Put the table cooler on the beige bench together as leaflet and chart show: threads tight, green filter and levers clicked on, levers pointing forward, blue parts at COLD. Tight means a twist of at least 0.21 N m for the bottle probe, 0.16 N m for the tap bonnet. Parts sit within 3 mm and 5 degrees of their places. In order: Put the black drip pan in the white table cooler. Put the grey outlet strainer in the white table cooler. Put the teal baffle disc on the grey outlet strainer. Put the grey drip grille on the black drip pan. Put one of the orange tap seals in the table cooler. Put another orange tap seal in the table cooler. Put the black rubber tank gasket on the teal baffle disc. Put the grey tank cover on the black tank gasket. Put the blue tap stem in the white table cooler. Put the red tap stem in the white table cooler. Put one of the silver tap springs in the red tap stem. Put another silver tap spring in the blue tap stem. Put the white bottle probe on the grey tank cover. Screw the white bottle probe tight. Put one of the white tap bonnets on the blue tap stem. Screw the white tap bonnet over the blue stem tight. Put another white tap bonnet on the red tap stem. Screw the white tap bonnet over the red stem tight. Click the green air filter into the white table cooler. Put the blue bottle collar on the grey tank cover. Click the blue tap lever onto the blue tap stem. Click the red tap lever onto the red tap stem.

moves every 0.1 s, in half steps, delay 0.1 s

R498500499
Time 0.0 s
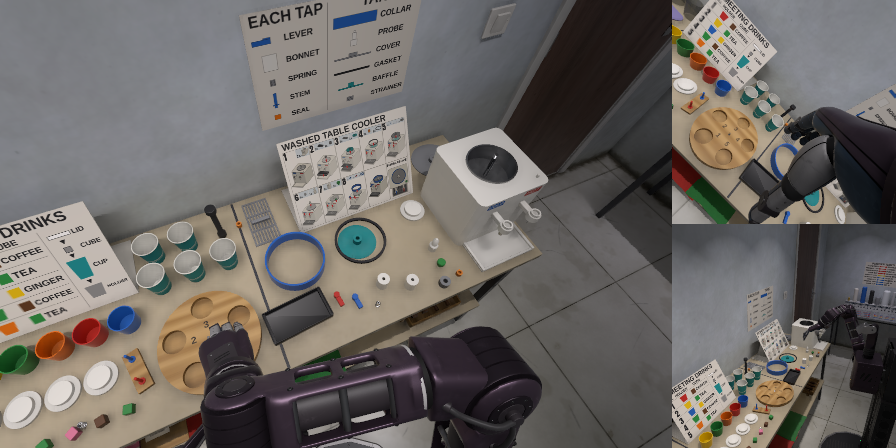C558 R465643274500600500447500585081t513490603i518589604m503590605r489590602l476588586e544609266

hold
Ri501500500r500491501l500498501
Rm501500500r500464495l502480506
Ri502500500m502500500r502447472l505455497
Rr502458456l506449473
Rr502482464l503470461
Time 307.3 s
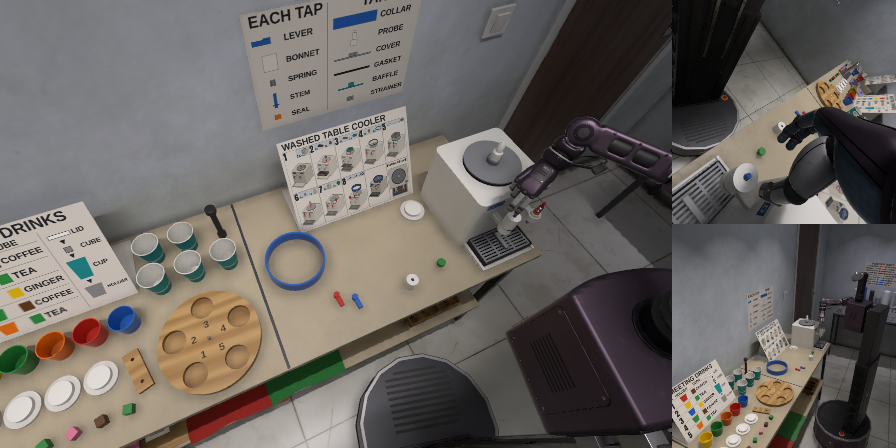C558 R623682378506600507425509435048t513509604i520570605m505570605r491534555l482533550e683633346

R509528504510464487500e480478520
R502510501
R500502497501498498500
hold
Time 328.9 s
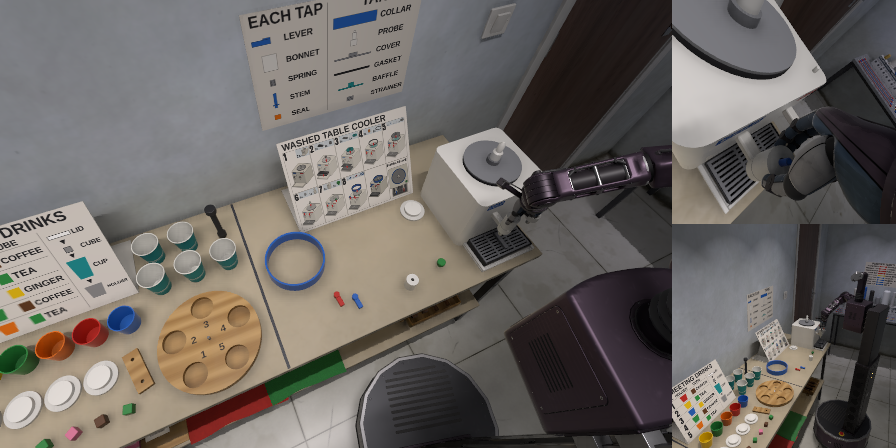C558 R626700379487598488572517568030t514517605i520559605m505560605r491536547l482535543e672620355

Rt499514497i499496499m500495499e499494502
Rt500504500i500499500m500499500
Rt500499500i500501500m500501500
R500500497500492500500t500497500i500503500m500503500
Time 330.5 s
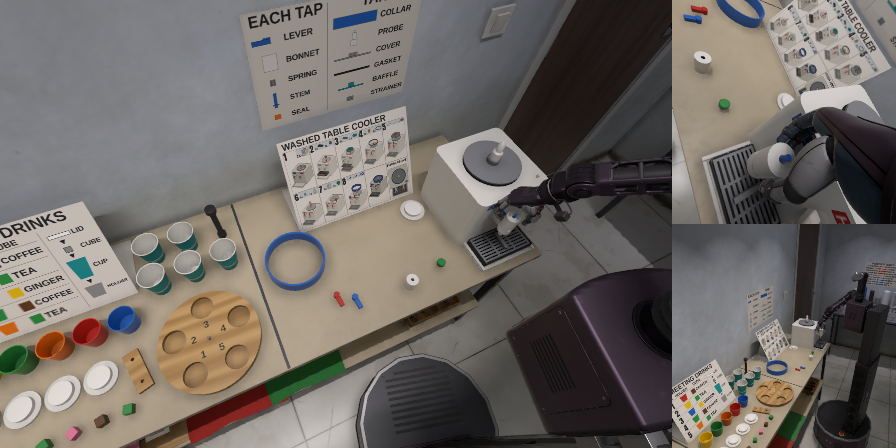C558 R625700379516598491415518549043t513512604i520567605m505568605r492534556l482533550e687616344

R498500496500414500500m500499500
R498498496500406500500
R496500495500396500500e483542512
R496500495499388502500
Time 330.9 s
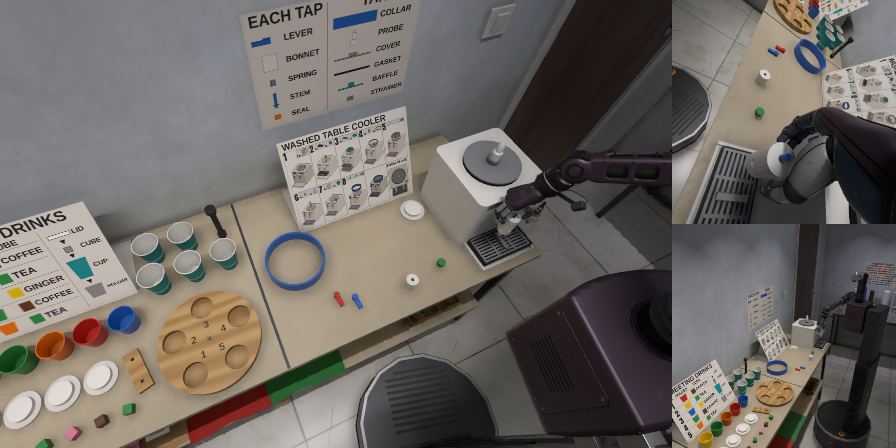C558 R626700379518598503402518489043t513511604i520567605m505568605r492534556l482533550e685620346

R499500494499388502500
R501498496500388500500e449500537
R501500496501388498500
R500500497501388498500e441480538
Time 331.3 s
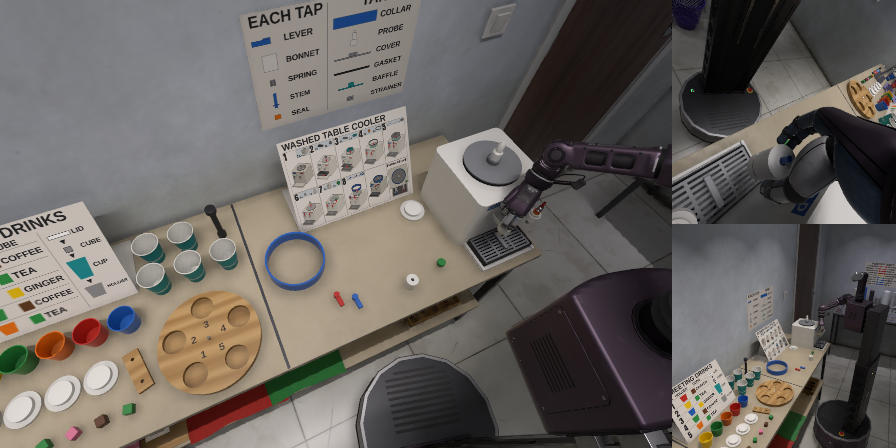C558 R626700379510598514439517422043t513511604i520567605m505567605r492534556l482533550e677625351

R500500497500390500500e439470537
R503498500501402498500e447464530
R503498500501418498500
R501498498501446498500
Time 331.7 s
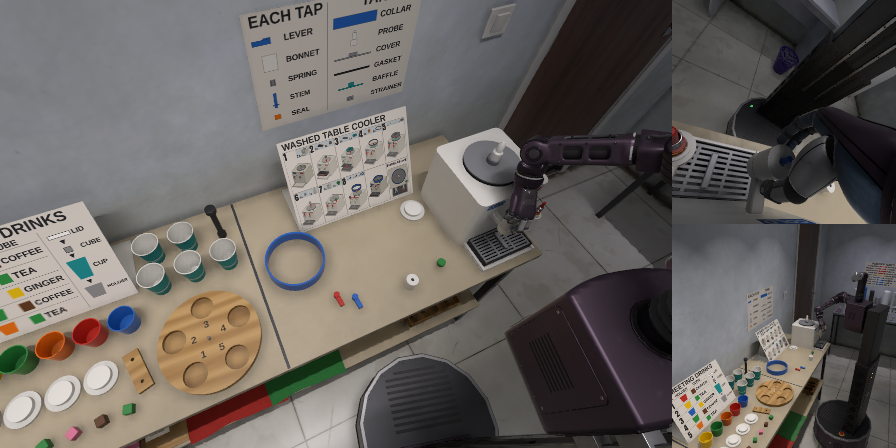C558 R626701379498598517506517402043t513511604i520567605m505567605r492534556l482533550e666620358

hold
hold
R498498499500500500500t500502500i500498500m500498500
Rt500505500i500495500m500495500
hold
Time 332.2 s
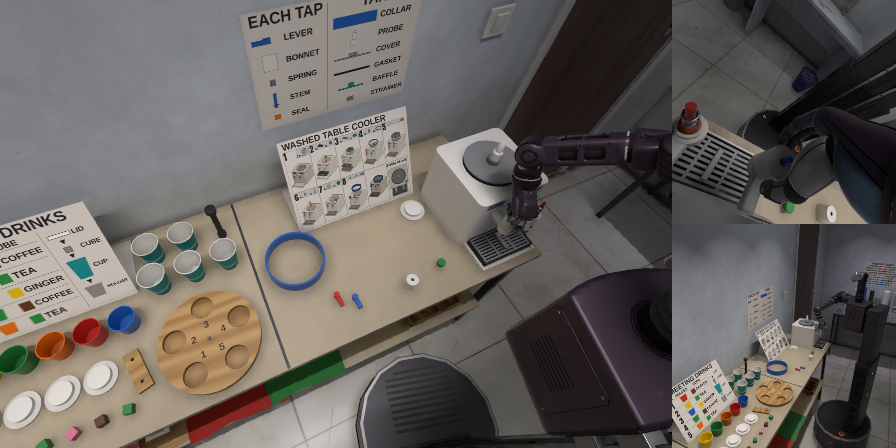C558 R626700379496598517523517404043t513512604i520567605m505567605r492534556l482533550e664619359

Rt499504500i500495500m500496500
Rt499504500i500496500m500496500
Ri500496500m500496500
Rt500501500i499500500m499500500
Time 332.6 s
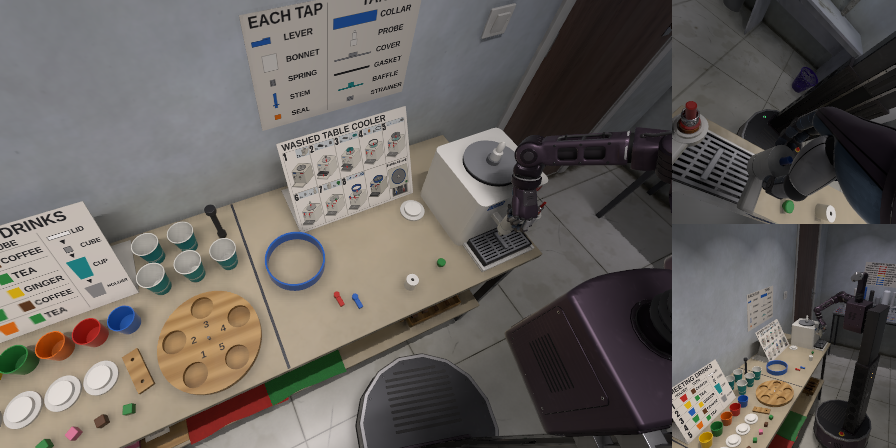C558 R626700379496598517523517404032t513516604i520561605m505562605r492534556l482533550e664619359

R498500499500508500500t501507499i499498500m500497499r500500499l500500499
R497500498500544500500t501514497i499494499m500494498r500500497l500500498
R497500498500584500500t501518495i499492498m500492497l501500498
R496500499500606500500t501516496i499492498r500500498l501500498
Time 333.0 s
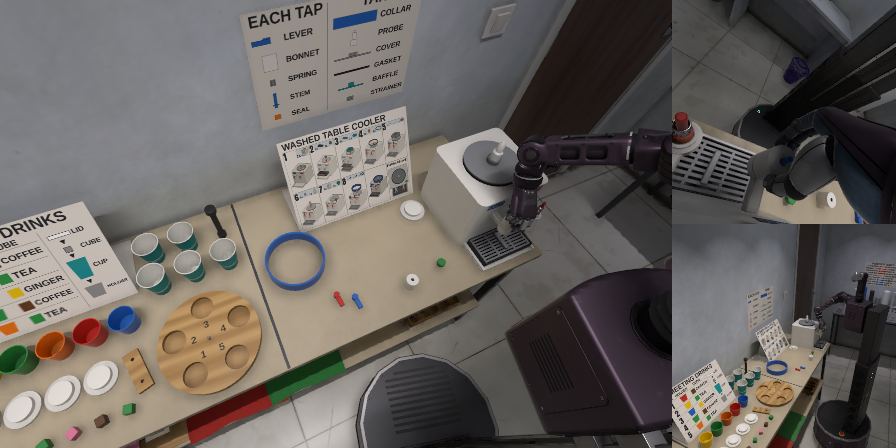C558 R626700379499598517503517402030t513518604i520560605m505561605r492534554l482533549e665620359

R494500498500610500500t502517496i499491498m500490498r500500498l501500498e540490480
R496498499500612500500r500500498
R494498501501614498500r500500498l500500498
R496500502503612500500m499490497r500500498l500500498e556504462
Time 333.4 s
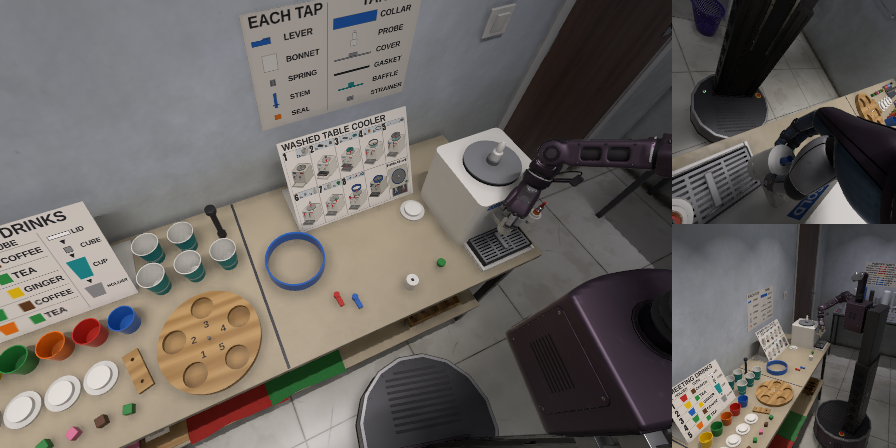C558 R626700379512598512433517428029t513519604i520560605m506561605r492534551l483533547e673619355

R498500503502610501500
R499500504502610501500t501517496r500500498l500501498
R499500504500610500500
R500500503500602500500
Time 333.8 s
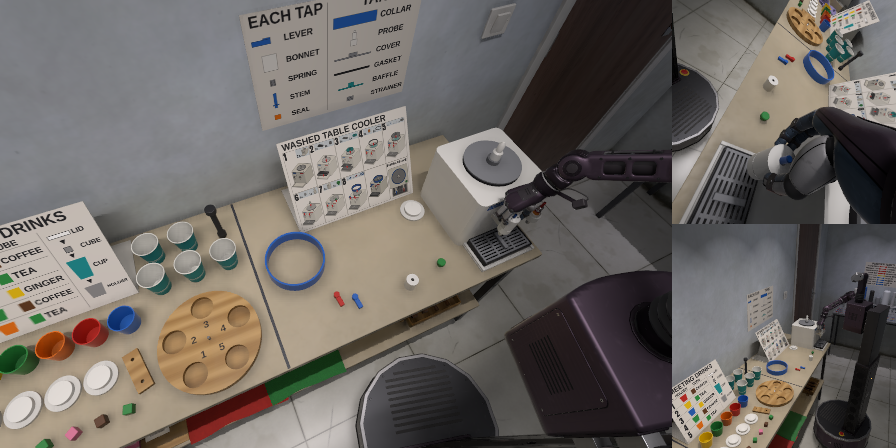C558 R625701379518598501402518497029t514519604i520560605m505561605r492534549l482533544e683618348

R500500503500594500500t500517496r500501499l500501499e535522471
R502500504500592500500
R505498504501596498500
R503500502501600498500
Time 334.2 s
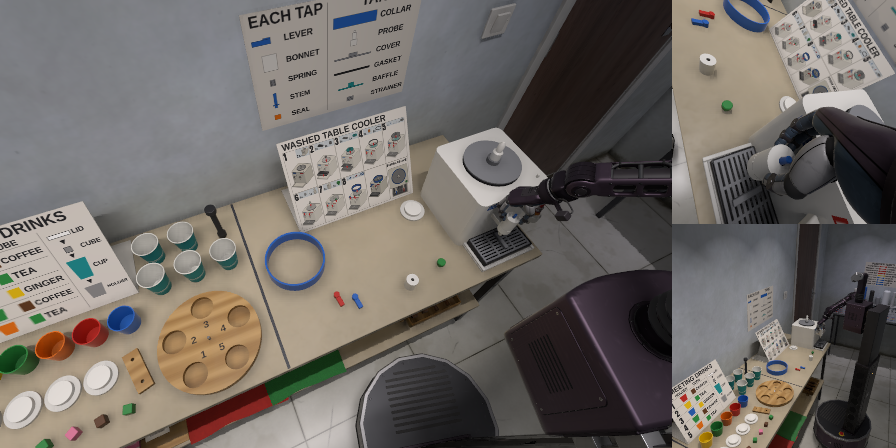C558 R625701379514598489421518558029t514519604i520560605m505561605r492535548l482535543e688620343

R503500502501606498500r500501499
R505500504501612498500
R505502504498614499500e472524524
R504500501498614499500e460510535
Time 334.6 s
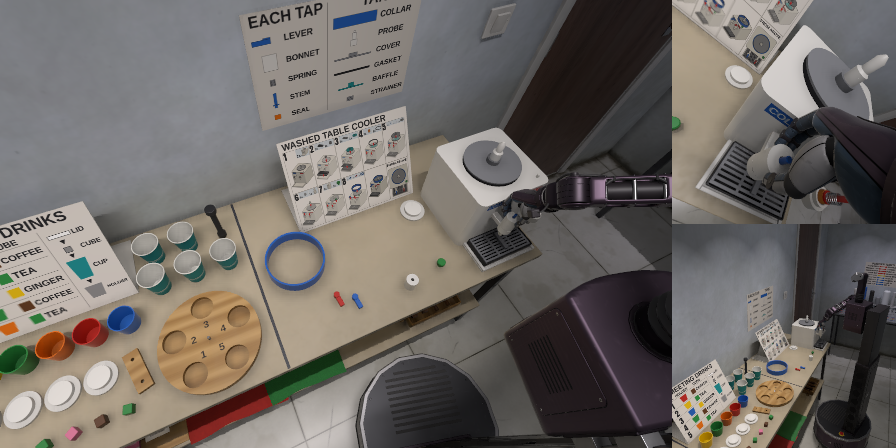C558 R625701379503599483481517597029t514519605i520560605m505561605r492535547l482535543e688626342

R503500500498612499500e445486549
R504500498500608497500e436468554
R504500498500592497500e439464547
R504498498500568497500t499518495m500492497r499501500e452466534
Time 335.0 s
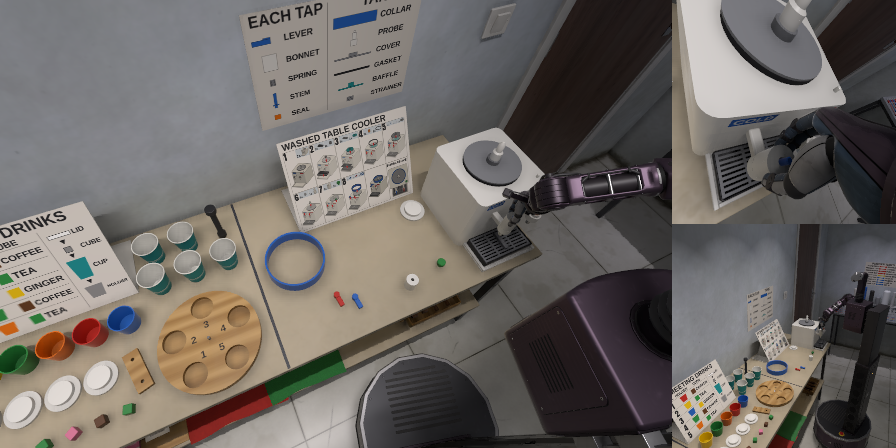C558 R625701379490598485553518583029t514518605i520559605m505560605r492536547l482535543e678625351

R504498498498538499500
hold
hold
Rt499517496i499494499m500494499e498488503
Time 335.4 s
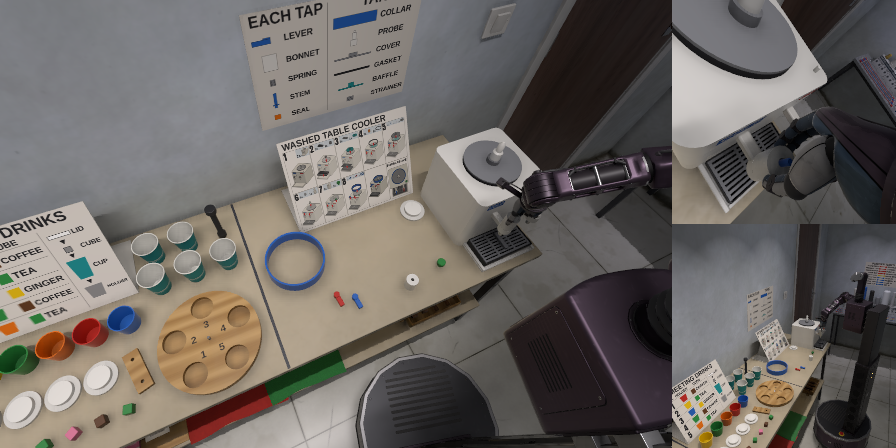C558 R625701379487598488571518568029t513517605i520559605m506560605r491536547l482535543e672621355

Rt500508499i500497500m500497500
Rt500499500i500501500m500501500
R501500496500492500500t500498500i500503500m500503500
R500500497500456500500t500496500i500505500m500505500
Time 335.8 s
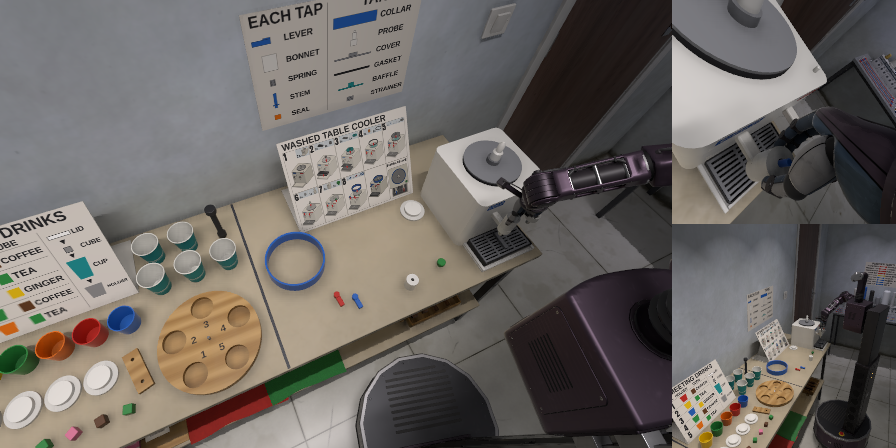C558 R626701379487598488571518568033t513515605i520559605m506560605r491536547l482535543e671619356

R496500499500418500500t499496500i500506500m500505500r500500501l500499502e529480482
R494500498500396500500t499497499i500505500m500504500r500498505l500499504e545486471
R492500497500392500500r500499503e562512459
R495500496500392500500t499500500r500499505
